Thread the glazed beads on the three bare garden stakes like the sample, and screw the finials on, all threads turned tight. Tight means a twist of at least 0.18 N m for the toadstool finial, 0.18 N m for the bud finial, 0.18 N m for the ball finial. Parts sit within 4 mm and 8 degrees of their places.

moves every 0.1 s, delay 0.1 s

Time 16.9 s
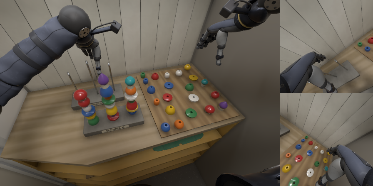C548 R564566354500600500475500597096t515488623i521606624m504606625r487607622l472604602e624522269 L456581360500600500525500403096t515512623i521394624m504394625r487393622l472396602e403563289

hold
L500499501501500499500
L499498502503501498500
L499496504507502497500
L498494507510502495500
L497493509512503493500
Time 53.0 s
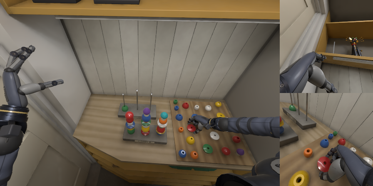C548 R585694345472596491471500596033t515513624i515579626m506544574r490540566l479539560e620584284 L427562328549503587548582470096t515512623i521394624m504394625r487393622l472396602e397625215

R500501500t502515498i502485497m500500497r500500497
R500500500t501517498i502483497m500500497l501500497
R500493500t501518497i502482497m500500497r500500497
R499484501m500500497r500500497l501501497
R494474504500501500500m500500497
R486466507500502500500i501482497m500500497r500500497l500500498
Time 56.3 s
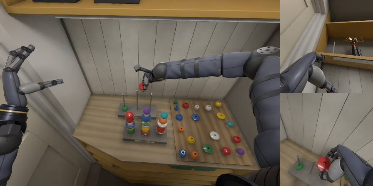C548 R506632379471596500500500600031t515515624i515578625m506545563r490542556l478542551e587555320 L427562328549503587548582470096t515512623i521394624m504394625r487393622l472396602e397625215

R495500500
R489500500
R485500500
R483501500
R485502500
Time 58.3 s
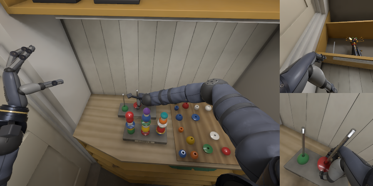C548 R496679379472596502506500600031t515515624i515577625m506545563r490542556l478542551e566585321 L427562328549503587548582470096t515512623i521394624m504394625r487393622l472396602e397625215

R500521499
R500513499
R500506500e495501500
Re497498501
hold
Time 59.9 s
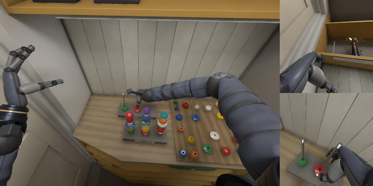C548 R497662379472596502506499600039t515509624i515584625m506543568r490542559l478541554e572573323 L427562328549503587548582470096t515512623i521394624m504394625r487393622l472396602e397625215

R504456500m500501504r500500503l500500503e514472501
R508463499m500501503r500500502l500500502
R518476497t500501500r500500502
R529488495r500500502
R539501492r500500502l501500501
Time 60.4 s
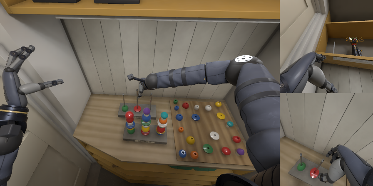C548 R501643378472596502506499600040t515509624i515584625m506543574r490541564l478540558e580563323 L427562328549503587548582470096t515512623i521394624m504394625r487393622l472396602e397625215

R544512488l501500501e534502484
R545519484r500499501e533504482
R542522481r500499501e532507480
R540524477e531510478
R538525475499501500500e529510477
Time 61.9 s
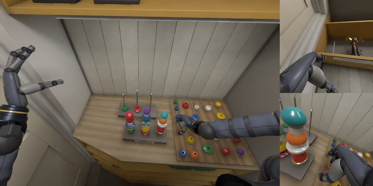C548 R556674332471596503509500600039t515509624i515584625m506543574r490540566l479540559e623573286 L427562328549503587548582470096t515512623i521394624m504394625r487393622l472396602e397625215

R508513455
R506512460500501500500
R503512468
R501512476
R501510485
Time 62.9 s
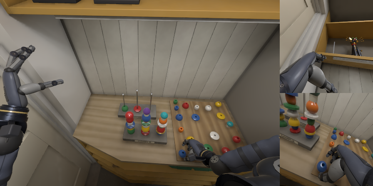C548 R561685304471596503510500600039t515509624i515584625m506543574r490540566l479540559e624579280 L427562328549503587548582470096t515512623i521394624m504394625r487393622l472396602e397625215

R499501500t500504500i501496500
R499505500t500505500i501495500
R499510500i500495500
R500513500t500504500i500495500
R500514500t500504500i500495500
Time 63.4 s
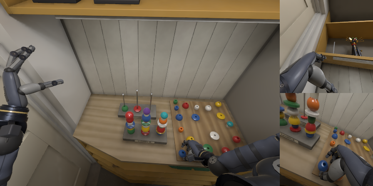C548 R560688305471596503510500600032t515514624i515579625m506543574r490540566l479540559e623580281 L427562328549503587548582470096t515512623i521394624m504394625r487393622l472396602e397625215

R500511500i500495500
R500507500t500504500i500495500
R500504499t500504500i500495500
Rt500504500i500495500
R500500500t500502500i500496499
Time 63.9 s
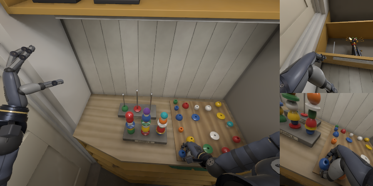C548 R560692304471596503510500600024t516518624i515573626m506543574r490540566l479540559e621584282 L427562328549503587548582470096t515512623i521394624m504394625r487393622l472396602e397625215

Rt500509499i501490498m500500498r500500498l500500499
Rt501516497i502485496m500500497r500500497l500500497
Rt501518496i502484496m500500497l501500497
R500494502t501518496i502483496m500500497r500500497
R499485505500499500500m500500497r500500497l501501498
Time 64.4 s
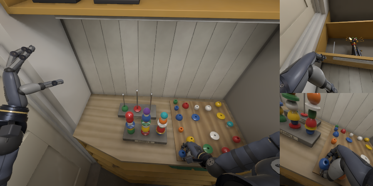C548 R560692304471596503509500600022t516520624i515571625m506544571r490540563l479540556e621584282 L427562328549503587548582470096t515512623i521394624m504394625r487393622l472396602e397625215

R496476514m500500497l500500498
R493470523500498500500i502482496m500500497r500500497l500500498
R490467531500497500500m500500497l500500498
R488467537500497501500m500500497r500501497l500501498
R487467539500497501500
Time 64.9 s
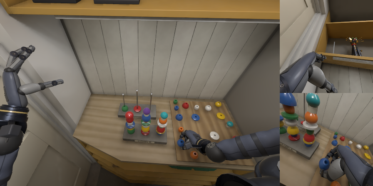C548 R557677316471596502506500600022t515520624i515571626m506544566r490540559l479540553e625576281 L427562328549503587548582470096t515512623i521394624m504394625r487393622l472396602e397625215

R485467539500497500500i502482495m500501498r500501498l500501498
R484468539500497500500
R482469539500497500500
R482470539500497500500m500501499r500501499
R481470539500497500500e489491520
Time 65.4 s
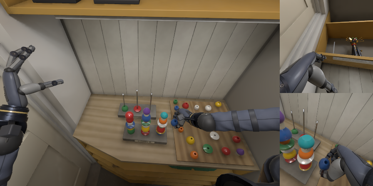C548 R548659338471596500500500600023t515520624i515571625m506545564r490541557l478541551e624569285 L427562328549503587548582470096t515512623i521394624m504394625r487393622l472396602e397625215

R480470539500497500500e486490523
R480471539500497500500r499502499l500501500e484489524
R479473538500497500500
R478474539501498500500
R478477537501498500500
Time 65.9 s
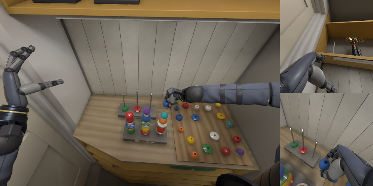C548 R537644360471596498494500600023t515520624i515571625m506545563r490543556l478542551e616564297 L427562328549503587548582470096t515512623i521394624m504394625r487393622l472396602e397625215

R480481534
R483486529500499500500
R486492523e481493517
R491496516e487496511
R495498509e494499505
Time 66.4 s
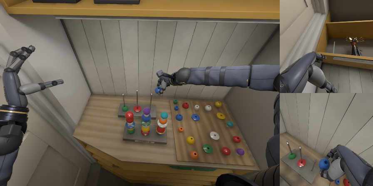C548 R527636376471596498492500600023t515520624i515571625m506545563r490543556l478542551e605560308 L427562328549503587548582470096t515512623i521394624m504394625r487393622l472396602e397625215

R499500503
R500499501
hold
hold
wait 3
R496500499
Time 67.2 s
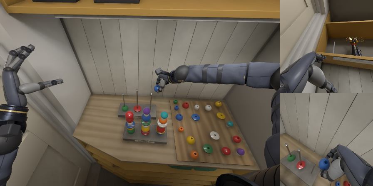C548 R527635378471596498492500600023t515520624i515571625m506545563r490543556l478542551e603559310 L427562328549503587548582470096t515512623i521394624m504394625r487393622l472396602e397625215

R491500499
R487501499
R485502499
R487503499
R491503500
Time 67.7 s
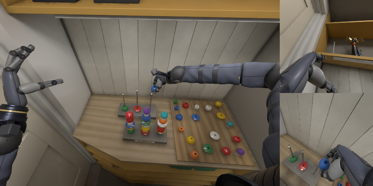C548 R521636378471596498492500600023t515520624i515571625m506545563r490543556l478542551e600560312 L427562328549503587548582470096t515512623i521394624m504394625r487393622l472396602e397625215

R495504500
R498506499
R499512499
R500519500
R500528500e494512502
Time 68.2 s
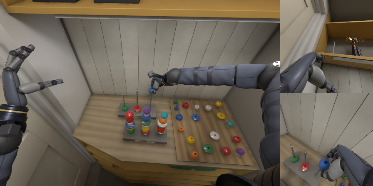C548 R519640378471596498492500600023t515520624i515571625m506545563r490543556l478542551e598563314 L427562328549503587548582470096t515512623i521394624m504394625r487393622l472396602e397625215

R500535500e491516503
R500539500e489521503
R500540499
R500539500
R500539500
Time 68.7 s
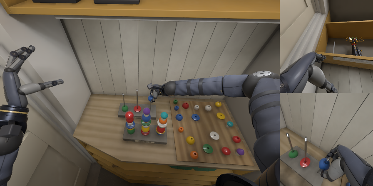C548 R519659377471596498492500600023t515520624i515570625m506545563r490543556l478542551e593573315 L427562328549503587548582470096t515512623i521394624m504394625r487393622l472396602e397625215

R500539499
R501537500
R500532500e487519499
R500526500
R500518500
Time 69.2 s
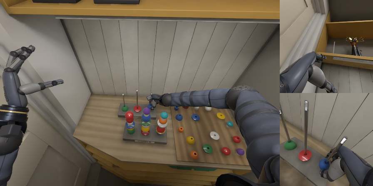C548 R519680378471596497492500600023t515520624i515570625m506545563r490543556l478542551e586587314 L427562328549503587548582470096t515512623i521394624m504394625r487393622l472396602e397625215

R500511499
hold
hold
hold
hold
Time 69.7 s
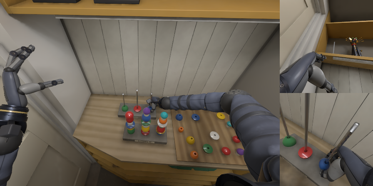C548 R519685378471596498492500600023t515519624i515570625m506545563r490543556l478542551e584591314 L427562328549503587548582470096t515512623i521394624m504394625r487393622l472396602e397625215

R500502500t500509499i501491499
R501502500t500501500i500500501
R506498500500502500500t500499500i500502500
R513494501500505500500t500497500i500502500
R524490503500509500500t500496500i500503499
R532487504500512500500t500496500i500506500m500499503r500499502l500499501
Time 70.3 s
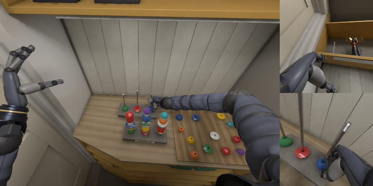C548 R523684378471596499497500600027t515517624i515573626m506545563r490543556l478542551e586590312 L427562328549503587548582470096t515512623i521394624m504394625r487393622l472396602e397625215

R538488504500514500500t500498500m500499506r501496503l501498505e522491491
R540490504500516500500r500499505l500499503e520492491
R539493505500518500500m500500506r500499503l501498505e517496491
R538496505500518500500m500499505r500501505l500500503e514498491
R539499505500517500500m500499505l500500502e513498491
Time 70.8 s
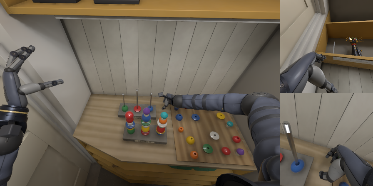C548 R544679381472596508528500596032t515514624i515578626m506544570r490541561l478540556e597587308 L427562328549503587548582470096t515512623i521394624m504394625r487393622l472396602e397625215

R541500505500517500500r500501503l500500502e511499492
R540504504500516500500r500500502e508501493
R536509504500514500500e504503495
R527514503500510500500l501500501
R517516502500507500500r500499501
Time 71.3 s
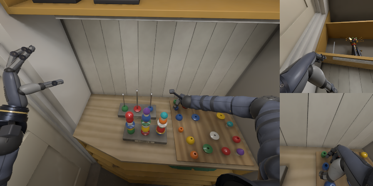C548 R565681383475595516554500584032t515514624i515579626m506543574r490541565l478540559e602587303 L427562328549503587548582470096t515512623i521394624m504394625r487393622l472396602e397625215

R509514501l501499501
R503509500
R501505500500500499500
R500501500
hold
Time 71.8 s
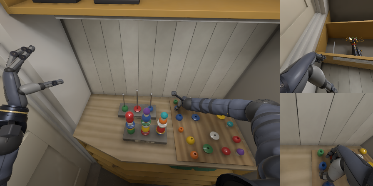C548 R569687384476596517558500581032t515514624i515579626m506543574r490540566l479539560e601591303 L427562328549503587548582470096t515512623i521394624m504394625r487393622l472396602e397625215

hold
R500504500t499504500i500495500
R499509500t499505500i500494500
R499512500t500505500i500494500
R500512500t500504500i500494500
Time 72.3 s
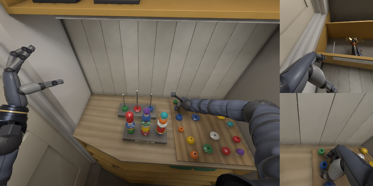C548 R568689384476596517558500582026t515518624i515574626m506543574r490540566l479539560e599592303 L427562328549503587548582470096t515512623i521394624m504394625r487393622l472396602e397625215

R500510500t500504500i500494500
R500506500t500504500i500493500
R501503500t500504500i500493500
Rt500504500i500493500
Ri500495499
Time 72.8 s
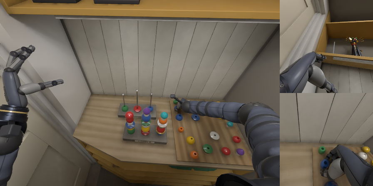C548 R568693384476596517558500582017t515522625i515566626m506543574r490540566l479539560e597595303 L427562328549503587548582470096t515512623i521394624m504394625r487393622l472396602e397625215

Rt501510498i502490497m500500498r500500498l500501498
R500501500t502517495i503484494m500500497r500500497l500500497
R500500500t502519495i503484494m500500497r500500497l501500497
R499493500t501519495i502482494m500500497r500500497l501500497
R498484500500499500500m500500497r500500497
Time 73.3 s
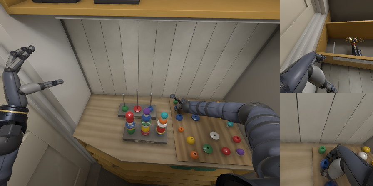C548 R568693384476596517558500582015t515524624i516564625m506543571r490540563l479539557e597595303 L427562328549503587548582470096t515512623i521394624m504394625r487393622l472396602e397625215

R493472501500497500500m500500497r500500497l500500498e512481502
R487463502500495500500m500500497r500500497l500500498e513476503
R481458502500493500500e512476503
R474456502499492500500m500500497r500501497l500501498
R470456501499492500500
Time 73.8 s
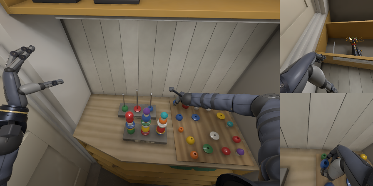C548 R560672385475596514549500587015t514524624i515564625m507544567r490540558l479540553e604583304 L427562328549503587548582470096t515512623i521394624m504394625r487393622l472396602e397625215

R467458501500491501500m500500497l500501498
R465461501500490501500
R463462501500490500500m500501498r499501499l500501499e496482509
R461463500500490500500
R460465499500490500500
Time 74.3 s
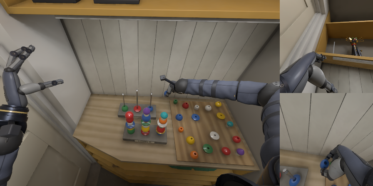C548 R542652385473596510534500594015t514524624i515564625m507544563r490541556l478541551e603576307 L427562328549503587548582470096t515512623i521394624m504394625r487393622l472396602e397625215

R458468498500490500500t503519495r500502499
R457470497500490500500
R455472496500491500500e480490515
R454476495500492500500e477489516
R454482493499494501500
